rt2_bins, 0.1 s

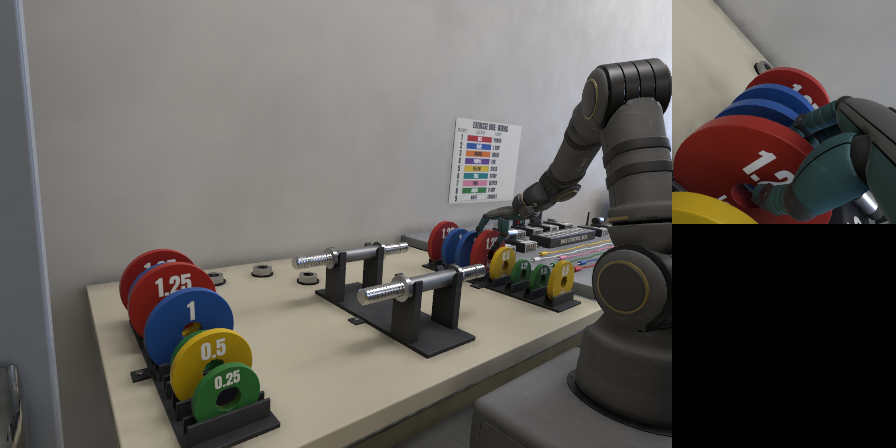R 459 -255 96, 21 0 -98, 98 0 21, 21, tips 13 22 104, 20 56 105, 5 56 105. Base. Camera -93 608 301, 80 -57 -18, -57 -82 4

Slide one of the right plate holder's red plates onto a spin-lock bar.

0 128 128 128 128 128 128 188 128 128 128 128 128 128 128 128 128 128 128 128
